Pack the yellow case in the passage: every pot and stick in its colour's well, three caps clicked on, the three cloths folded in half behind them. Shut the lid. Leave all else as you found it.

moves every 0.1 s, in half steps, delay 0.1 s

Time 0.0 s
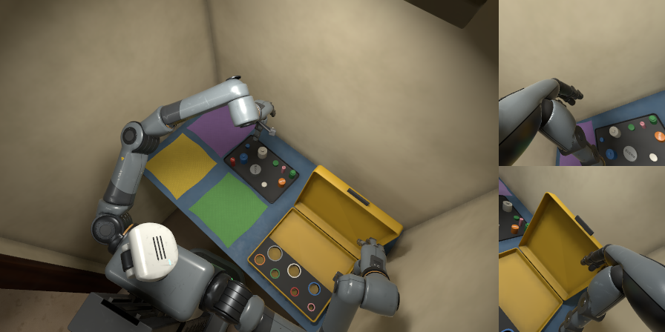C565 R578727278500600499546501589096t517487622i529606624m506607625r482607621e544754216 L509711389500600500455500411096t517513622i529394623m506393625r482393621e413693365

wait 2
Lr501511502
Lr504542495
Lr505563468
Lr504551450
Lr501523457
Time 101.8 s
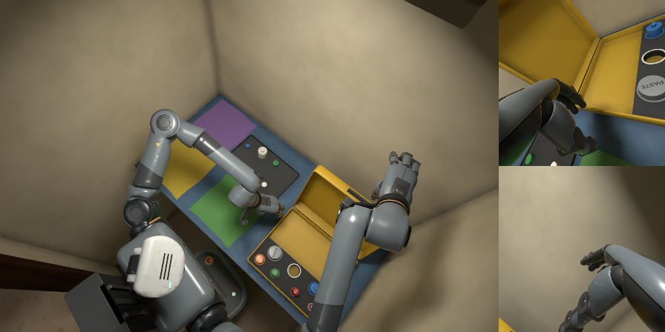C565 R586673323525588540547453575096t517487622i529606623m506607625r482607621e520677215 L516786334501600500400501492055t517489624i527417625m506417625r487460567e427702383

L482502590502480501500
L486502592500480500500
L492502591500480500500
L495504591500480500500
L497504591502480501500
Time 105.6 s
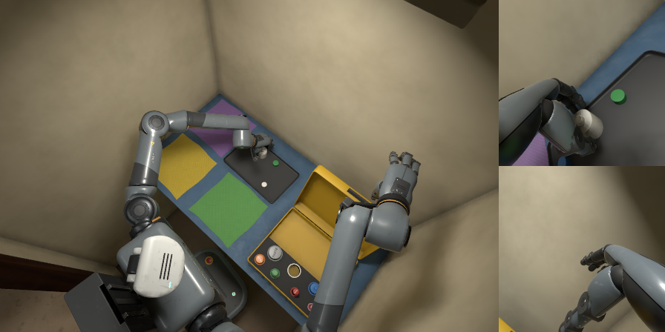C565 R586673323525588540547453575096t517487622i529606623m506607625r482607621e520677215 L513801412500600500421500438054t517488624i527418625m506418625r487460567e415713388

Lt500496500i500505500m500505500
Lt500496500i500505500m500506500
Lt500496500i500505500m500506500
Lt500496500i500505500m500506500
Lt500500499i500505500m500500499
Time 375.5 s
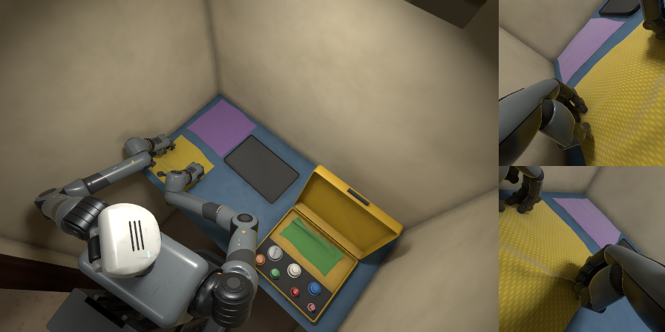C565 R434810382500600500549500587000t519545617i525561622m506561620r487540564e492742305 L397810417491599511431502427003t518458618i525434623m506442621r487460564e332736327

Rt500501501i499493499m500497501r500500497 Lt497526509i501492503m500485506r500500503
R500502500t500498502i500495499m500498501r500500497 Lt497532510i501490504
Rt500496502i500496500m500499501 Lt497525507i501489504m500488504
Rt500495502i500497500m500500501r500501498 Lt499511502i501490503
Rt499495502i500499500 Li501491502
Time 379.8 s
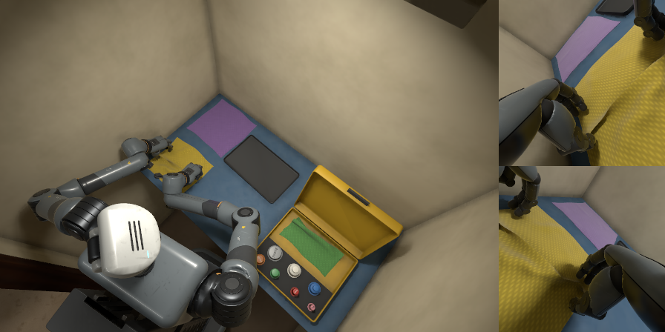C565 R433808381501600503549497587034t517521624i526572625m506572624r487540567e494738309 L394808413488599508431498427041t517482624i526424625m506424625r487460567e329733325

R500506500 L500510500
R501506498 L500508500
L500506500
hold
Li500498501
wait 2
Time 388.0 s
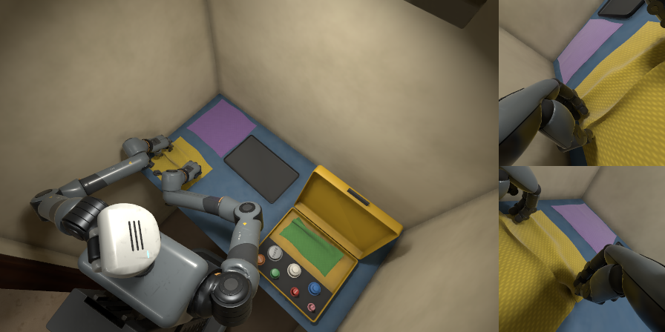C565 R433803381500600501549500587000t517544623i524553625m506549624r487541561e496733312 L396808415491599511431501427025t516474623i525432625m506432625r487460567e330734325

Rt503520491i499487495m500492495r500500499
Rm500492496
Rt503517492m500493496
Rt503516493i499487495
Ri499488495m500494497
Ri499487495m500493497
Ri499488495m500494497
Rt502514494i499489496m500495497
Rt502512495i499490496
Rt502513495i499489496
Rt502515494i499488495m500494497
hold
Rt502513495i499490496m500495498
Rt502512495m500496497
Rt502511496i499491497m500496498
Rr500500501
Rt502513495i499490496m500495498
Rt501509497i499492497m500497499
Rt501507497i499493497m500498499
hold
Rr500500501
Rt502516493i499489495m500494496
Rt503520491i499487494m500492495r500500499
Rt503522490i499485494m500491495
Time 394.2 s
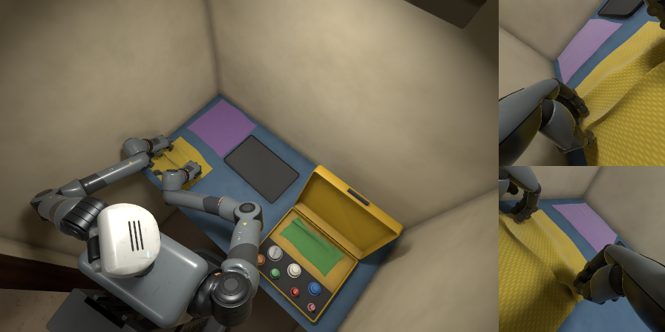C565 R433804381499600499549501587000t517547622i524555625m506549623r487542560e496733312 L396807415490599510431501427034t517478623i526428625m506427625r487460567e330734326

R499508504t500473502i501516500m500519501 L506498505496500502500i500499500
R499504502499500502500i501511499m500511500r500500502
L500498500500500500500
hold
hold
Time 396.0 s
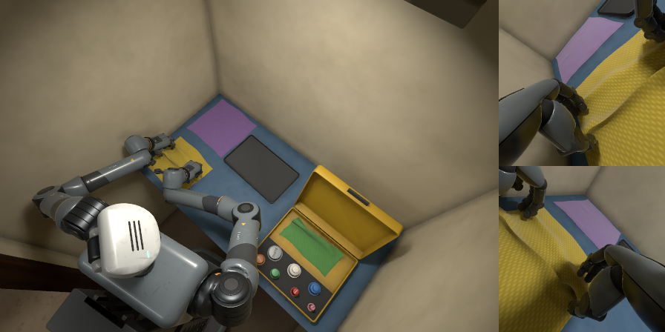C565 R432806382498600497549504587043t517517624i526576624m506576625r487540567e495734312 L397808416489599508431498427043t517483623i526423625m506424625r487460567e331734328

R501510498 L500506500
R501510498 L500506500
R502510501 L500506500
R500510500 L500506500
R500510500
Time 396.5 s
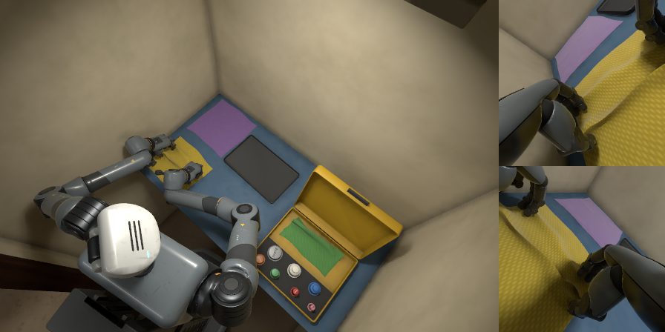C565 R432808382498600497549503587043t517517624i526576624m506576625r487540567e494734312 L397809416489599508431498427043t517483623i526423625m506424625r487460567e332735328

R500508500 L498506499
hold
hold
hold
R498504499t500507500i500495501m500495501 L497506497t500495500i499506500m500506500
Rt500512500i499490500m500489500 Lt500489500i499511500m500511500
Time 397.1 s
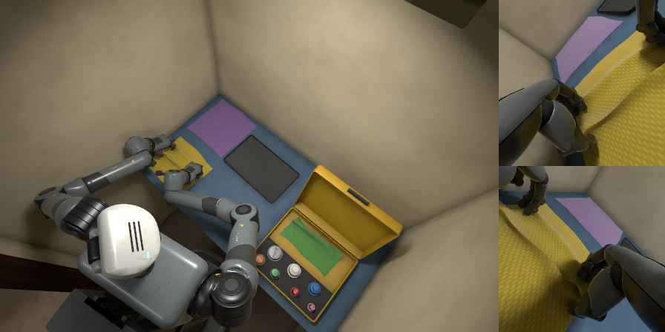C565 R432809382498600498549503587043t517517624i526576624m506576624r487540567e493735311 L397809416489599509431499427042t517483623i526424625m506424625r487460567e332735328

R497506495t500512500i499488500m500488500 L497506495t500489500i499512500m500511500
R495506493t501512498i500494499m500492498r500500499 L494506492t500497500i500504499m500502499
R492506491t502524492i499489497m500487495r500500497 L489506491t501485496i499511497m500507497r500500498
Rt503531487i499485495m500482493 L489506491t502473491i499518495m500513495r500500497
R492502493t502522491i499487496m500487496r500500497 L491506492t503469487i498520494m500515494
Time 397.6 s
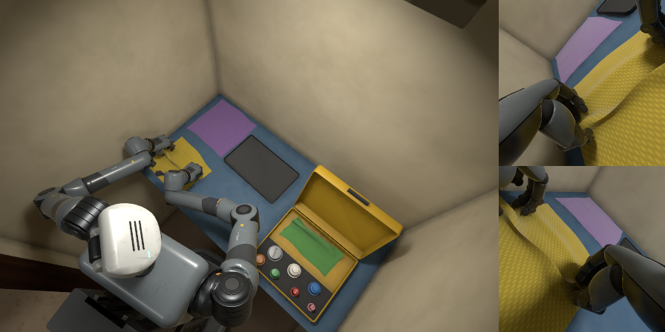C565 R432810381498600498549503587012t518537621i525564624m506565623r487540566e493735311 L397809415489599509431499427022t517471623i526430625m506434624r487460566e331735327

R497500495t501511495r500500497 L494502495t502480491i499513496m500511496r500500497
Rt501506498i499493499m500496500r500500497 Lt501489496i499509498m500507498r500500497
R498502496t500501500i500495499m500498500r500500497 L495502496t501493498i499507499m500506499r500500497
R497502495t499498502i500496500m500500501r500500497 Lt500496499i500505499m500505499r500500497
Rt499497502i500497500 L494504495t500499500i500504499m500504499
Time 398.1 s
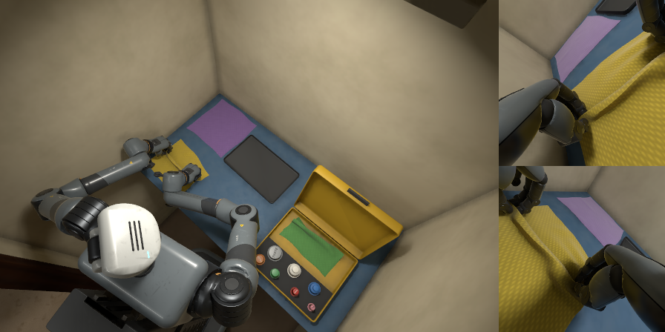C565 R431810380498600497549503587000t519544620i525560624m506558622r487540560e493736311 L395809414489599509431499427000t518457619i525440624m506442623r487460561e330734326

Rt499496502i500498500m500501501r500501498 Lt500502502i500503500m500502500r500499497
Rt499497501i500499500 Lt499504502i500502500m500501500
Rt499497501r500501500 Lt499504502r500499499
Rt499496501i500501500r500500502 Lm500500501
Rm500501501r500500503 Lt499508502i500497501m500495502r500501507
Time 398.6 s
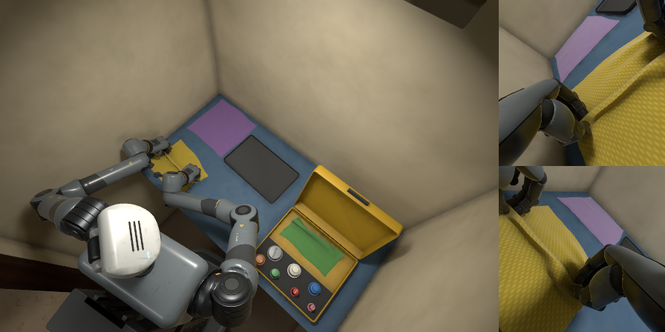C565 R431810380498600497549503587002t517540622i525559624m506559623r487541558e493736311 L395809414489599509431499427002t517461622i525440624m506443623r487459558e330734326

Rt500496501r500499504 Lt500509501i500495500m500494501r500501506
Lt500507501i500495501r500501506
Rr500500503 Li500495501r500500504
Rr500500502 Lm500499500
Rt500499500i500499500m500499500r500500502 Lt500496500i500499501m500502500
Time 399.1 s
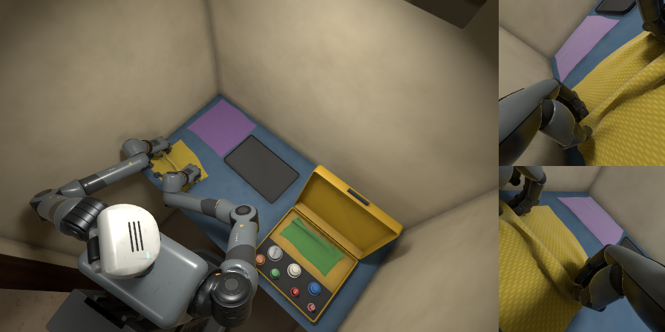C565 R431810380498600497549503587004t517539622i525560624m506560624r487541563e493736311 L395809413489599509431499427015t517470623i525438624m506437624r487460565e330734326

R498502499505500497500t501509497i500494499m500495498r500499500 L502504501501500498500t500494500i500503500m500505500
R500502497510500495500t502520491i499489496m500490495r500500498 L502504501503500497500
Rt504527487i499485494m500486493r500500497 Lt500495500i500504500m500505500
R498500499r500500497 Lt500496500m500505500
Rt504525487i499485494r500500497e499494504 Lt500496500i500504500m500505500
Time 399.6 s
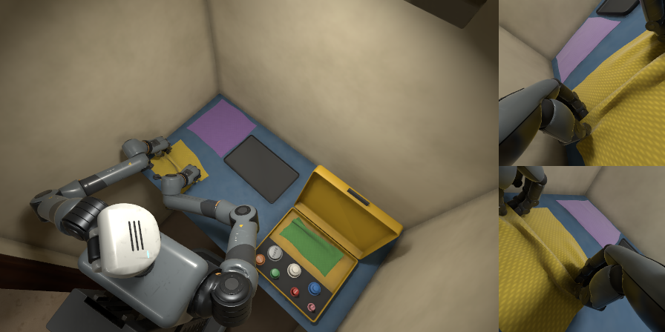C565 R431810380500600502549499587000t517542621i525558624m506556623r487540562e493736311 L395809414491599510431501427005t517463624i525441624m506443625r487460567e330734325

Rt504526487i499484494m500488494 L498504499t500495500i500505500m500505500
Rr500501497 Lt500495500m500505500
Rm500487494 Lt500494500i500501500m500506500
Rt504526486i499483493r500501498 Lt500495499i500503499m500503499
Rr500501499 Lt502482494i499511497m500509495r500500499
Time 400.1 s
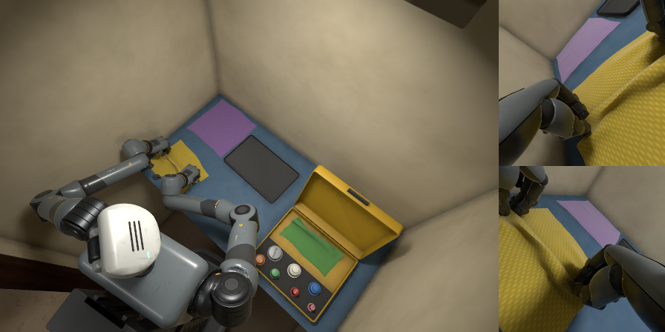C565 R431810379500600502549498587000t517543621i525558624m506556623r487541558e493735311 L395809414491599510431501427000t517461625i524442625m506447627r487460567e330734325

Rt504527486i499482493m500487493r500501499 Lt504469487i499518494m500516491r500500497
Rr500501499 Lt505461480i498522491m500520488
Lr500500497
Rm500486493 Lr500500497
Lr500500497
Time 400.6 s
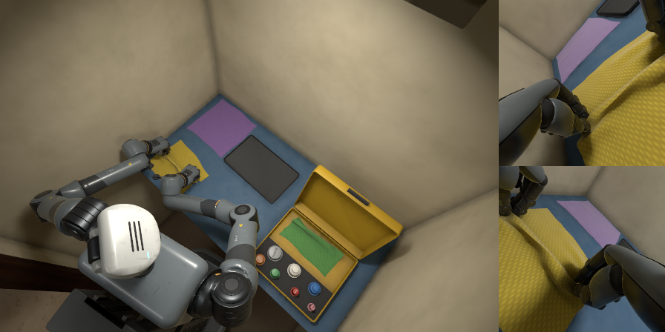C565 R431809379500600502549498587000t517543621i524558625m506556623r486543556e493735311 L395809413491599510431501427000t517460625i524446625m506447626r487460563e330734325

Lr500500497
Rt504528486 Lr500500497
hold
R502500501 L499502502r500499498
R502496501i498481492 L499498502
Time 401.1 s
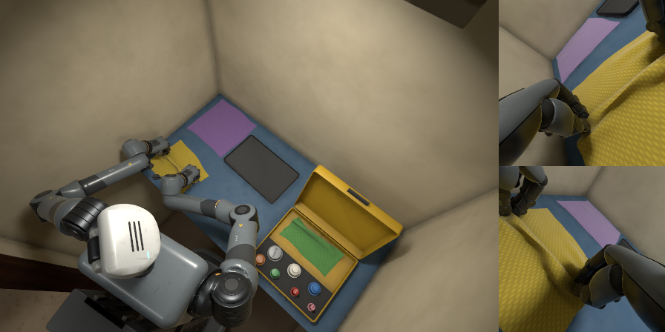C565 R431809379500600502549498587000t517543622i524558625m506555624r486543556e493735311 L395809413491599510431501427000t517460625i524446625m506447626r487460559e330734325

R503492503m500486492 L502496501r500499499
R503490503501500498500t505528485m500486492 L503490503m500520488r500499499
R502490501 L503486503r500499499
R503488500 L502488501r500499499
R503488500 L502490501
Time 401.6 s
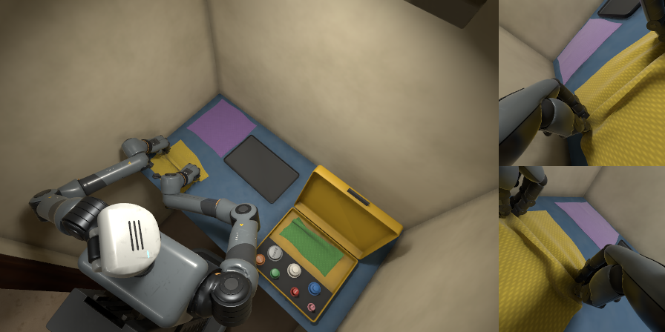C565 R431807380501600502549498587000t517543622i524558625m506555624r486543556e494734312 L395807414490599510431500427000t517460625i524445625m506447626r486458557e329733325

R503490503 L503488503
R503490503 L503488503
R502488501 L502488501
R502488501 L502488501
R502488501 L502490501
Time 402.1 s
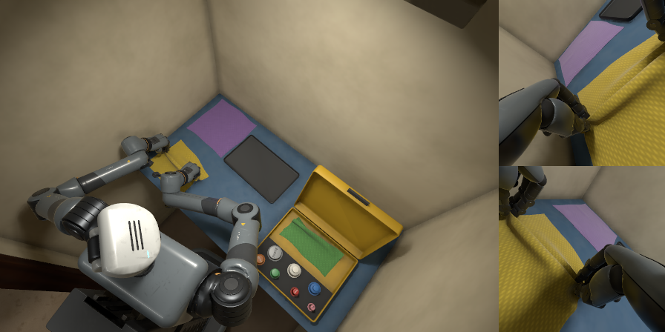C565 R432804380501600502549498587000t517543622i524558625m506555624r486543556e495734312 L396804414490599510431500427000t517459625i524445625m506448626r486457556e329732326

R502490501 L500490503
R502490501 L500490503
R502490501 L502490501
R502492501 L503492500
L502494501
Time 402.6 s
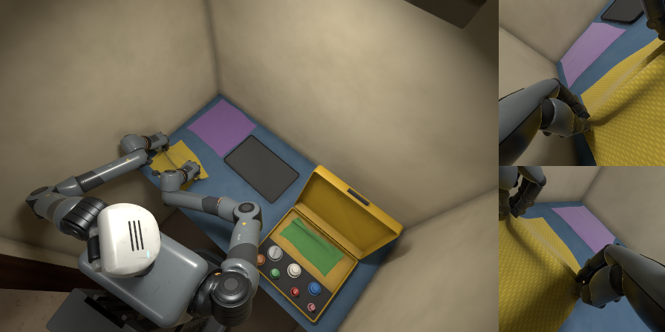C565 R432802381501600502549498587000t517543622i524558625m506555624r486543556e496733312 L396802415490599510431500427000t517459625i524445625m506448626r486457556e328731327

hold
hold
hold
hold
R501496498 L501496498
R502492501 L503492500
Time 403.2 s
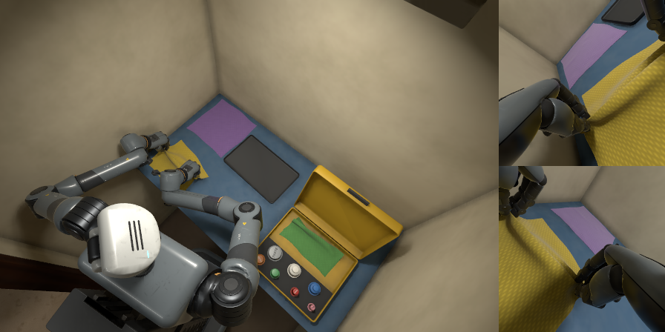C565 R432801381501600502549498587000t517543622i524558625m506555624r486543556e496733312 L396801415490599510431500427000t517459625i524445625m506448626r486457556e328731327

R505486504e505484510 L503488503
R505482504e508474515 L505484504
R506476505497500500500e511468518 L506476505498500499500
R506472505e512476513 L506472505e495478514
R508468507e512482508 L508468507498500499500e494478516
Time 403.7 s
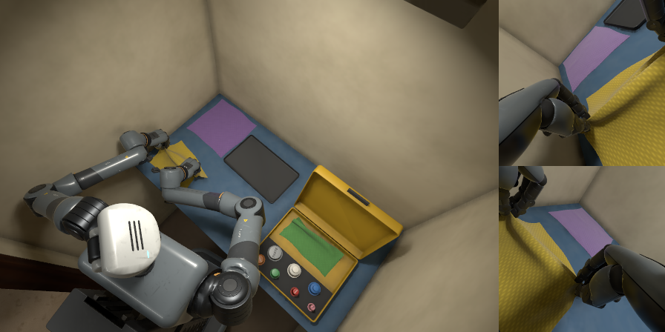C565 R433796382500600501549499587000t517543622i524558625m506555624r486543556e498727316 L398796416491599509431500427000t517459625i524445625m506448626r486457556e327728329

R509466508 L509466508498500499500
R513468509499500502500 L513466509497500497500
R513468509 L515470508
R516470509 L516472509
R518470510 L518472510498500499500
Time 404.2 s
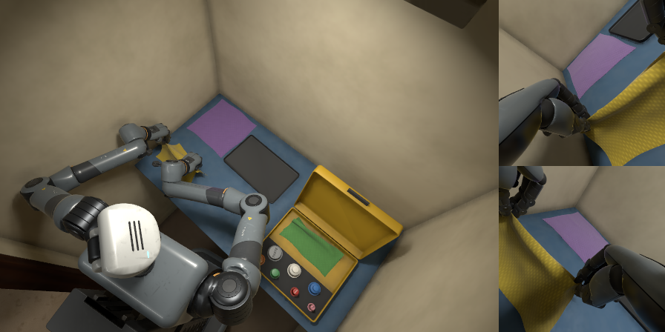C565 R436788384500600500549500587000t517543622i524558625m506555623r486543556e501724316 L401788418492599508431500427000t517459625i524445625m506448626r486457556e327724332

R518472510 L519472509
R520474510 L520472510498500499500
R520476510 L520474510497500497500
R523476513 L522476511
R523474513e517482502 L522476511
